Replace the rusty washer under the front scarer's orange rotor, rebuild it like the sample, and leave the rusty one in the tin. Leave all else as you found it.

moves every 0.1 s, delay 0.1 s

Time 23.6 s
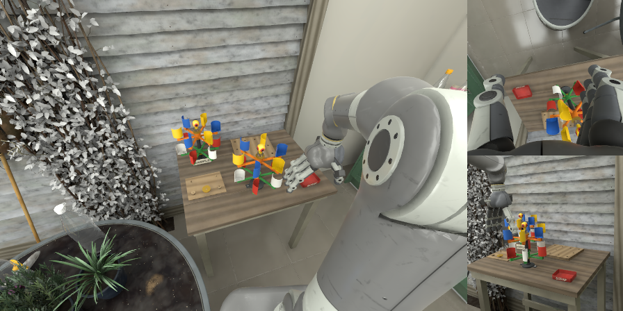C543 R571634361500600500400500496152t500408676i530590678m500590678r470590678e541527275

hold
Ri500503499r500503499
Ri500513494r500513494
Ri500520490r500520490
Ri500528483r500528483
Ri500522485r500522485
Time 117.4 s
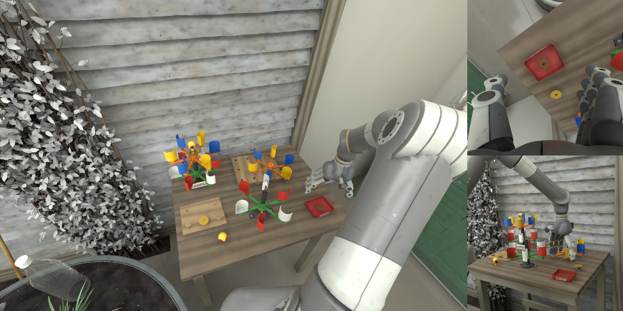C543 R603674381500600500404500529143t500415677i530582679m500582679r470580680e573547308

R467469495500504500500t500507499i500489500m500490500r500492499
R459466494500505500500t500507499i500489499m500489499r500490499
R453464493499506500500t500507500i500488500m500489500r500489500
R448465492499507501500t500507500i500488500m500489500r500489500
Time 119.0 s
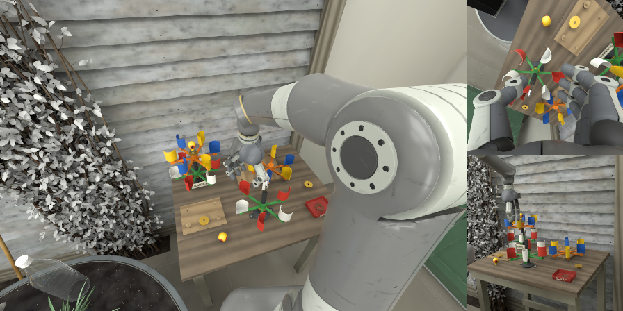C543 R508636367500600500429500570058t500456676i530538678m500538678r470538678e536528280

R441517491500511500500t500505499i500498500m500498500r500497500
R445527492500511501500t500502500i500502500m500502500r500501500
R449535493501511501500t500502500r500501500
R458544494501511501500
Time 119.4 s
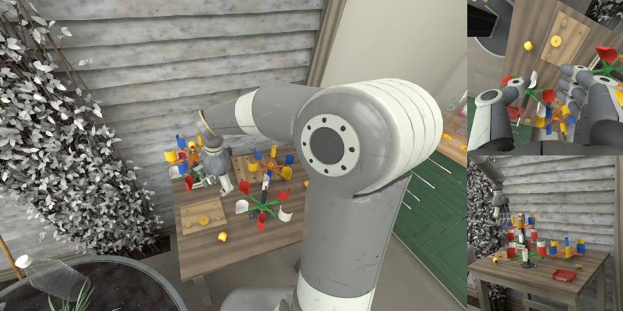C543 R482645363501600500442501582053t500460675i530536678m500537678r470536678e532530289

R467551495500510501500
R478556497500508501500
R488558499501506501500
R496552500e491519528
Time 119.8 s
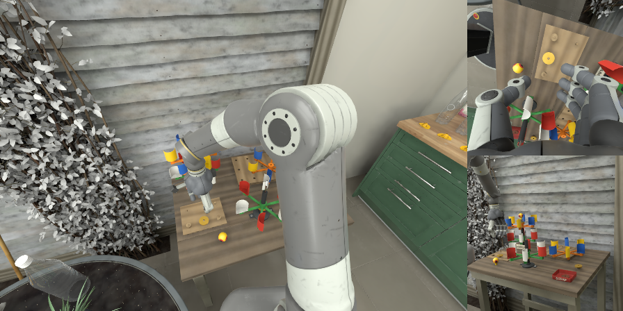C543 R469665361501600499453501588054t500460676i530538678m500538678r470537678e523537304

R500543500501501501500e494517523
R502531501e495512516
R501520500e496507510
R501510500e498503504
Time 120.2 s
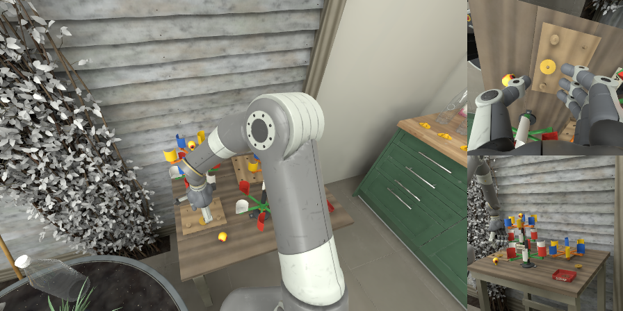C543 R468685361501600500456501590054t500460676i530538678m500538678r470537678e519545315

hold
hold
hold
R499504500
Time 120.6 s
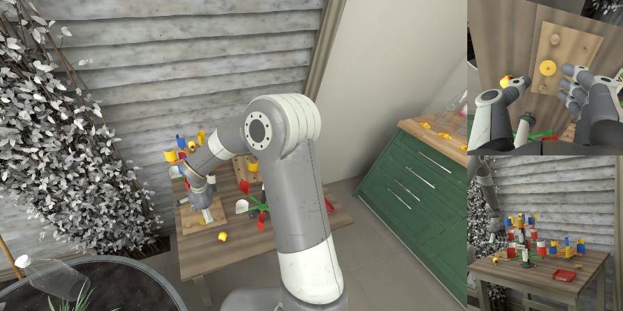C543 R468687361500600500456500590054t500460676i530538678m500538678r470537678e519546316

R497510500
R496517501
R496522501
R497524501
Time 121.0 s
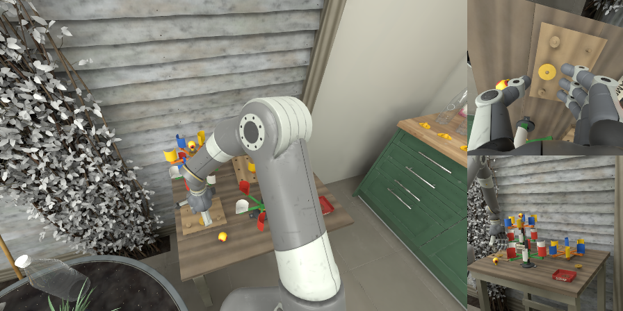C543 R467693361500600500456500590054t500460676i530538678m500538678r470537678e517548319

R499523500
R500518500
R501511500
R500505500
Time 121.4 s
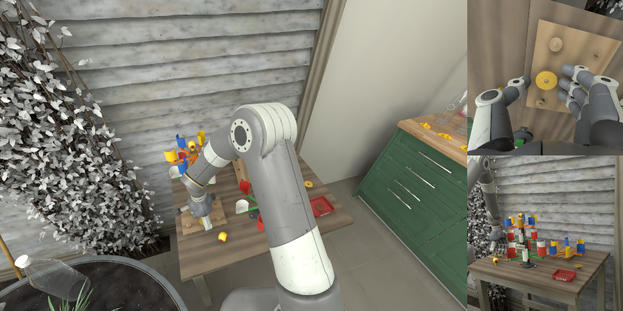C543 R466702362500600500456500590054t500460676i530538678m500538678r470537678e513554324

R500501499
hold
hold
Rt500504500i500497500m500496500r500496500
Rt500511500i500489500m500489500r500488500
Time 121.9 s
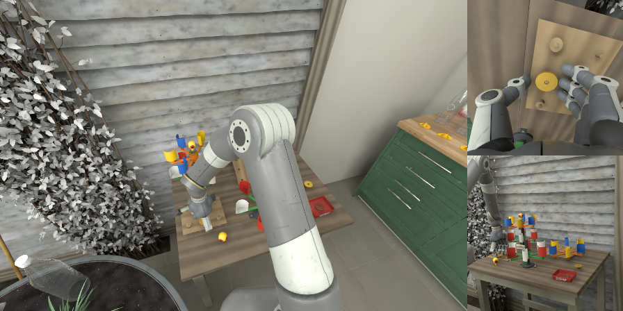C543 R466702362500600500456500590054t500460676i530538678m500538678r470537678e512554324

Rt500511500m500489500
Rt500512500i500489500m500488500r500488500
Rt500499500i500501500m500501500r500501500
Rt500503499i500502500m500498499r500501500
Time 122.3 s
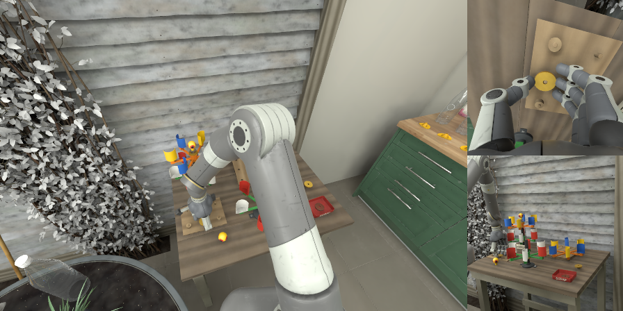C543 R466702362500600500456500590038t500469676i530527678m500530679r470526678e512554324

Rt500507497i500501499m500496498r500500499
Rt500510497i500497499m500494498r500497499
R500499500
R500492500t500509498i500496500m500490498r500496499
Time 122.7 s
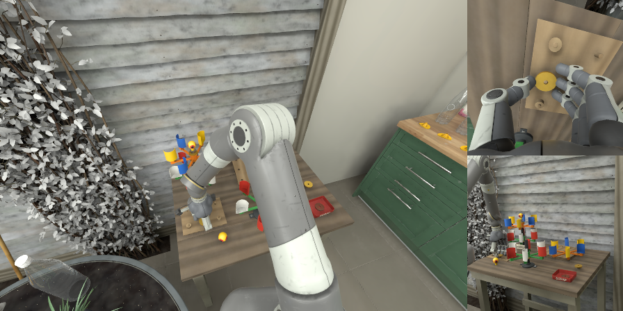C543 R466702361500600500456500590038t500470675i530528677m500531678r470526678e512554324

R500483500m500489498
R503471500i500497500
R508462501t500508498m500487497r500498500
R518454504i500498500r500498500
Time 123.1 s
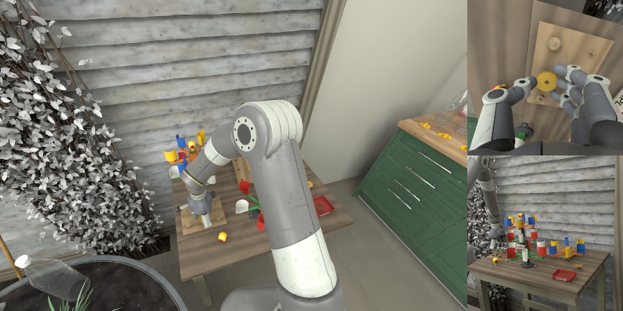C543 R466695361500600500456500590036t500472675i530524677m500532679r470522677e515550320

R527451505
R536452507
R542455508
R546459508499500500500
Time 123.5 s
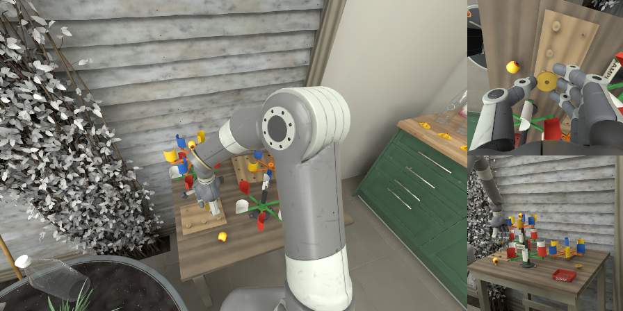C543 R478674364500600501456499590036t500473675i530522677m500532679r470520677e526539308

R548462509
R550464510t500508498i500499500m500486497r500499500
R552466510
R553469510
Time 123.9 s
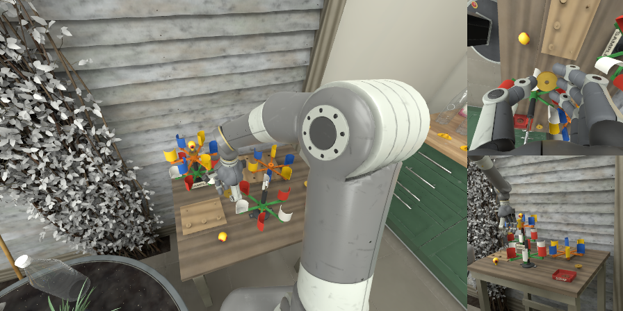C543 R498657367499600501456499590036t500473675i530522677m500532679r470520677e535532294

R553471510
R550476510
R544482509
R534489507
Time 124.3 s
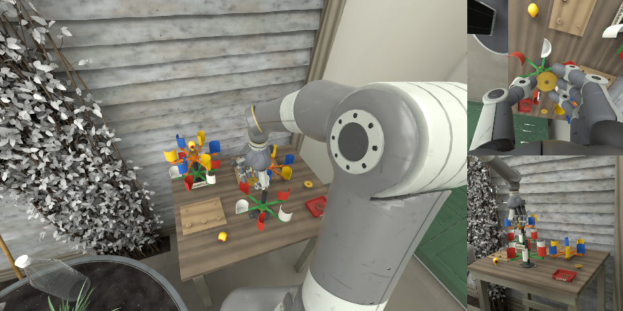C543 R522644372499600500456499590036t500472675i530521677m500532679r470519676e539529286

R525496504
R514503502
R505508501
R500507501
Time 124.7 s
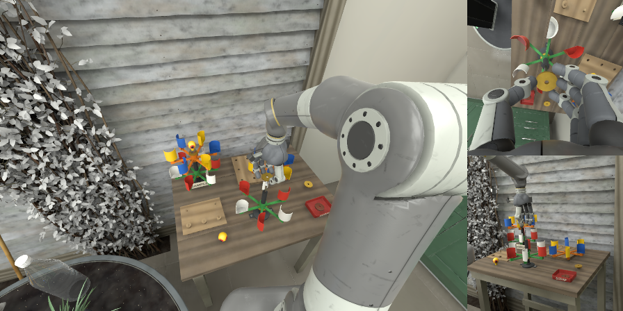C543 R533642374500600500456500590036t500472675i530521677m500532679r470519676e541529285

hold
hold
hold
R500502499
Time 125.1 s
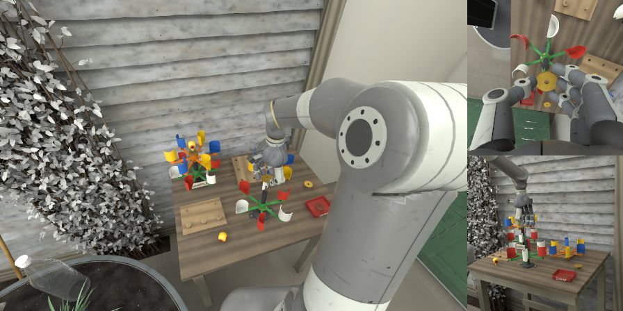C543 R533643374500600500456500590036t500472675i530521677m500532679r470519676e542529286

R500505499
R501505499
R501503500
R500502500t500509498m500485496r500499500
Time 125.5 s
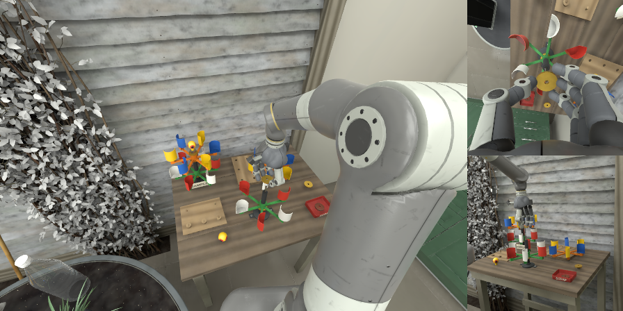C543 R533645374500600500456500590036t500472675i530521677m500532679r470519676e542529287

R500502500
R500503500
hold
R500501500
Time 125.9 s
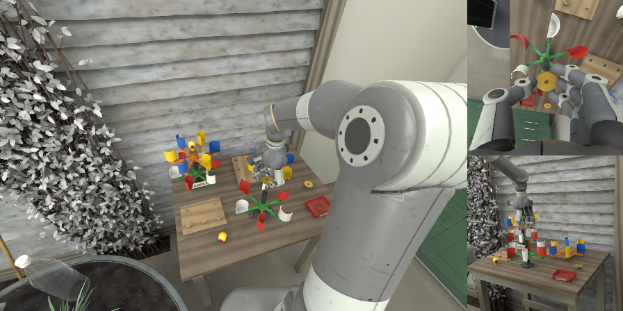C543 R533646374500600500456500590036t500472675i530521677m500532679r470519676e542530287

hold
hold
hold
R500506499
R500514499
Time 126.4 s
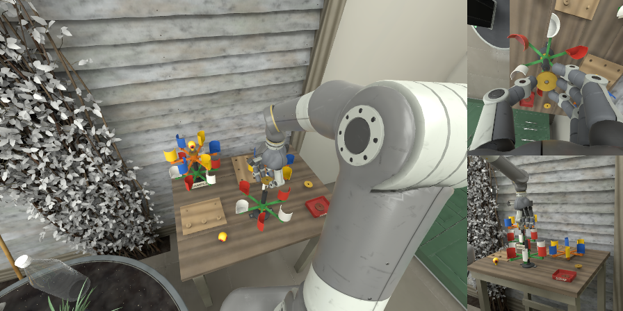C543 R533647374500600500456500590036t500472675i530521677m500532679r470518676e542530287

R500521500
R500524500
R500525500
R500524500
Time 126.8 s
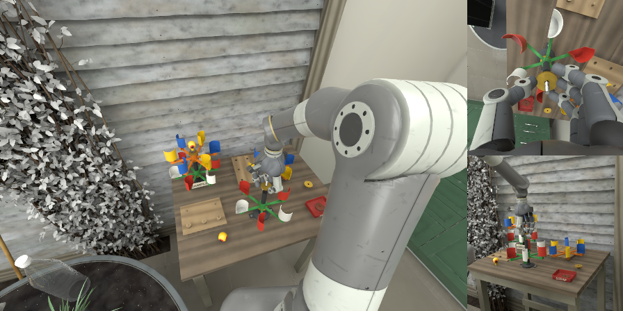C543 R533657373500600500456500590036t500473676i530521677m500532679r470518676e543531292

R500520500
R500514500
R500507500
hold
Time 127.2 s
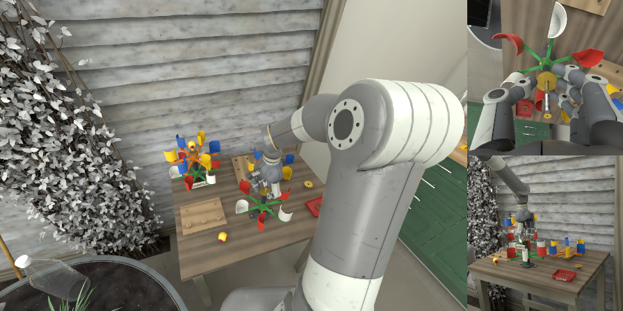C543 R533665374500600500456500590036t500472676i530521677m500532679r470518676e544533297

hold
Rt500507498i500499500m500488497
Rt500502499m500496499
R500500500500499500500t500499500i500501500m500501500r500501500
R500498500t500498500i500503500m500502500r500502500
R501492500t500497500i500505500m500503500r500504500
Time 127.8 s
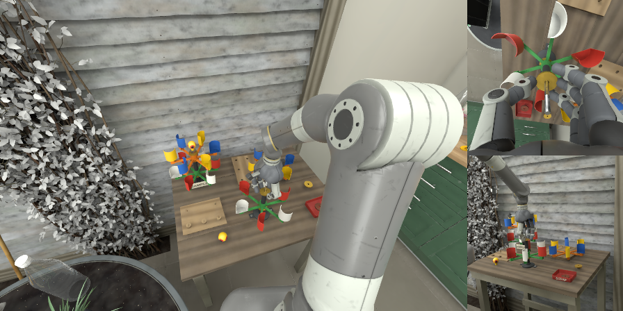C543 R533665374500600500456500590037t500472676i530520677m500533679r470518676e544533297

R500484500t500496500i500505500m500504500r500505500
R500473499t500491500i500512501m500507500r500514501
R500465499i500511501m500503499r500514501
R500462500i500509501m500499499r500511501
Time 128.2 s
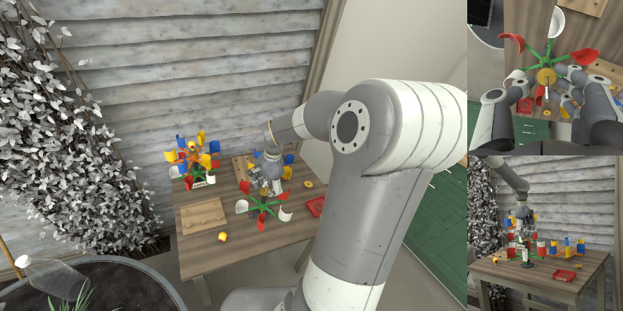C543 R533657373500600500455500589047t500467676i530527677m500537679r470525677e543531293

R500464501
R501473503499498500500
R502483507499495500500
R504494516500493500500i500501500
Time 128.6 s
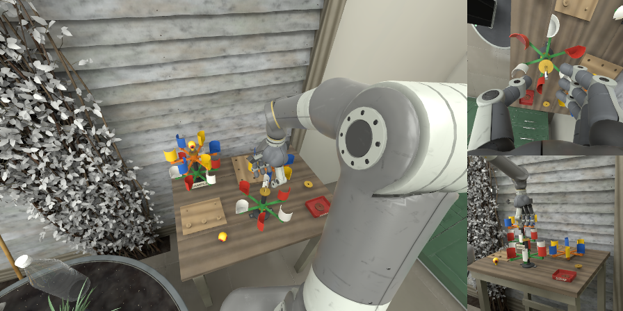C543 R534642374500600500454500589052t500462676i530536678m500537678r470535678e541529286

R507502525500491500500e511507522
R510509535500489500500r500501500
R513515543500488500500
R514520549500488500500
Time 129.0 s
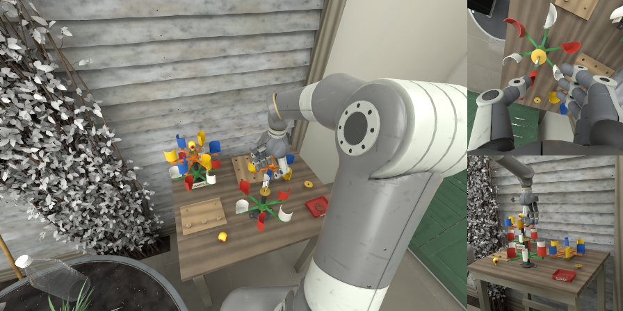C543 R537642385500600500442500582052t500461676i530536678m500537678r470536678e545532295

R514523552501487500500
R514526552501487500500
R514528552501488500500
R514529552501488500500
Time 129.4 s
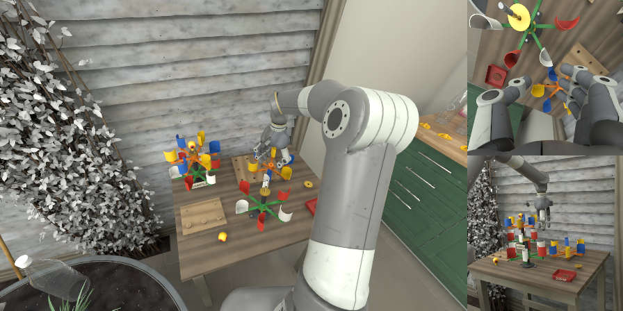C543 R542650404500600499429500570052t500461676i530536678m500537678r470536678e552545316

R514530551501487500500
R514530549502487500500
R513530546502488500500
R510527538502489499500
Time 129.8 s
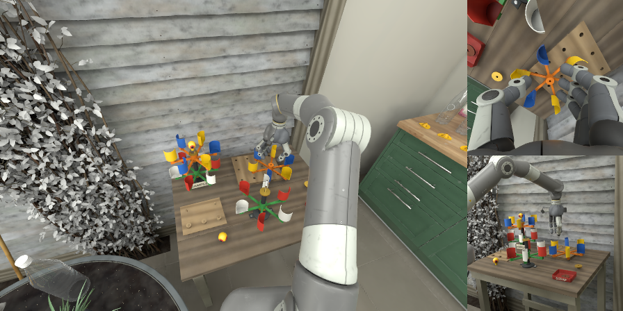C543 R549665429499600499415500553052t500461676i530536678m500537678r470536678e555566336

R507524529501490499500
R504519518501492500500
R503514510502494500500
R501507504
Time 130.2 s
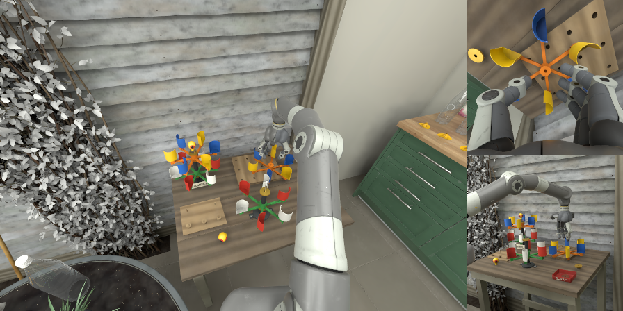C543 R553676442500600499408500540052t500461676i530536678m500537678r470536678e554584347

hold
R499500500500500500500
hold
hold
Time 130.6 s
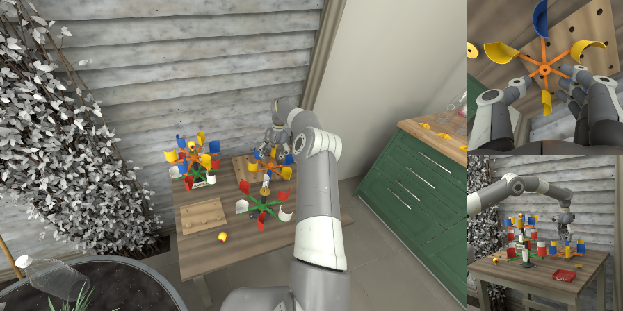C543 R553678443500600500407500538052t500461676i530536678m500537678r470536678e555585347

R500506500500501500500
R501512500500502500500
R501521500500503500500
R501527501500503500500
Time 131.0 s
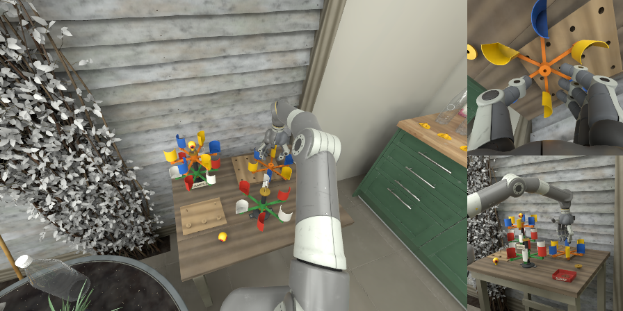C543 R553680443500600500408500539052t500461676i530536678m500537678r470536678e555587348

R500530500
R500529500
R500522500
R500514500
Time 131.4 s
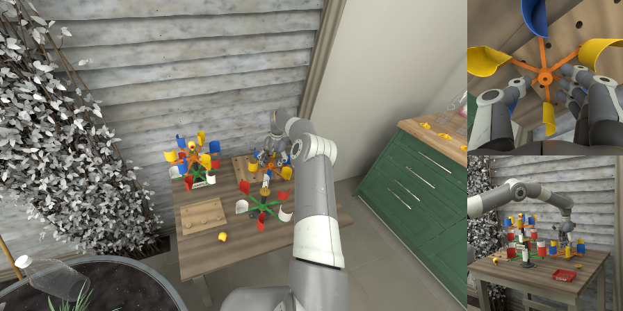C543 R553693443500600499409500541052t500461676i530536678m500537678r470536678e555593350

R500506500
hold
hold
hold
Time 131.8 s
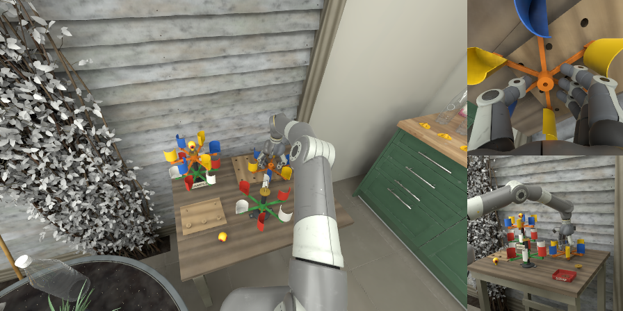C543 R553697444500600500409500541052t500461676i530536678m500537678r470536678e555595351

R500500500
Rt500508500i500492500m500492500r500492500
Rt500512500i500488500m500488500r500489500
Rt500512500i500488500m500488500r500489500
Rt500512500i500488500m500488500r500489500
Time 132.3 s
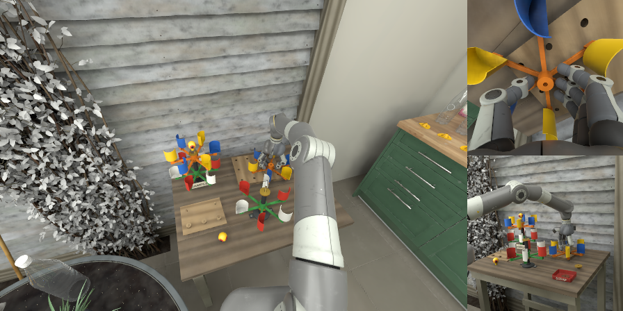C543 R553697444500600500409500541036t500469676i530528678m500529678r470529678e555595351

Rt500501500i500499500m500499500r500500501
Rt500505498i500499499m500498499r500499500
Rt500511495i500498498m500494497r500497498
Rt500516494i500494498m500491497r500494497
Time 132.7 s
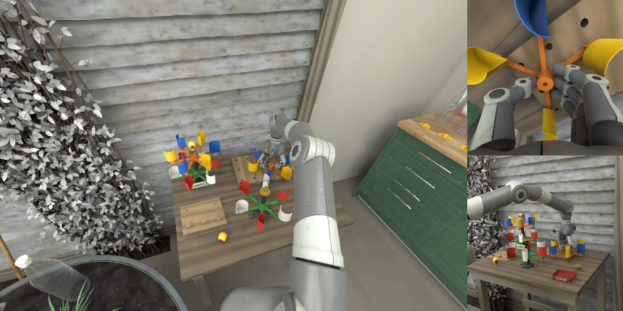C543 R553697444500600500409500541028t500474676i530523678m500526678r470524678e555595351

R500495500t500513495
R500487500501501500500t500513496i500495499m500487497r500495499
R500476500501501501500i500496499m500485496
R500465499m500484495r500497500
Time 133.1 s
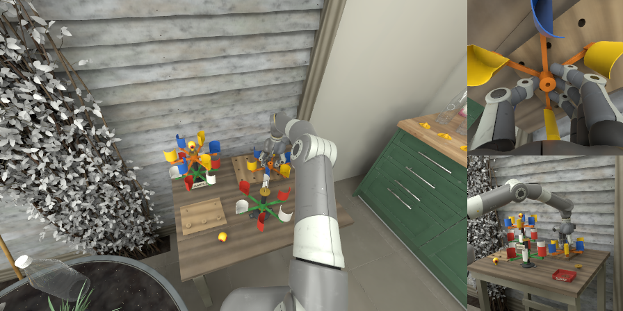C543 R553693444499600501409499542026t500479674i530517676m500528679r470518675e555593350

R501454499500500501500i500497500m500482495r500498500
R500445499500500501500i500498500r500498500
R499440494500499501500m500481495e503472486
R496440485500499501500t500511497i500499500e504464480
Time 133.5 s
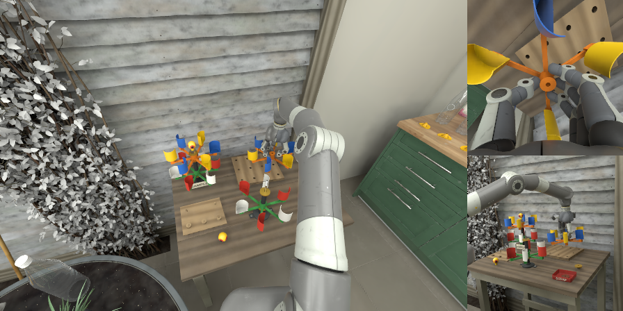C543 R553672443498600501409497542025t500479674i530514675m500528679r470515675e555583346

R494445475500500502500
R490451465500500502500
R488457456t500512496i500498500m500480494r500498500
R487464449500499501500
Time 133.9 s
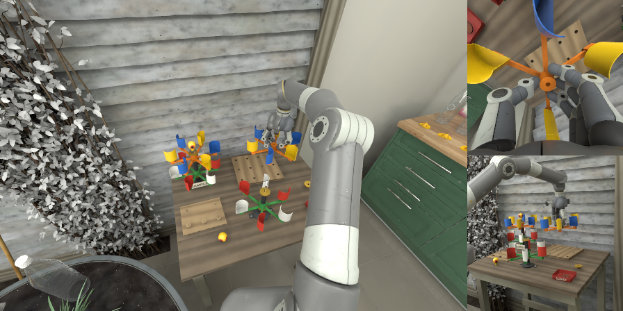C543 R550649431496600503409495541025t500479675i530513675m500528679r470514675e557564334

R485471446
R484477443499500502500
R483482442499500502500
R484487440
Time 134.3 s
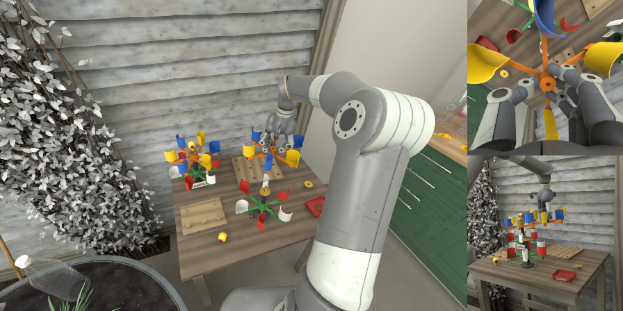C543 R543637407494600504409493540025t500479675i530512675m500528679r470513675e555543312

R484492442499499501500t500512496m500479494r500499500
R485496446500499502500
R488500455
R491504465
